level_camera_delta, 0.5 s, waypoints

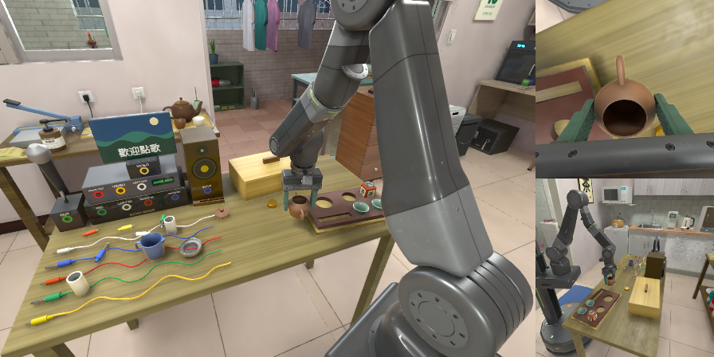R 103 495 620, 0 100 0, -100 0 -10, 71. Base. Camera 574, 1 54 84, 100 -1 0

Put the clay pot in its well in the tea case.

R551497543500581500495 B500500500
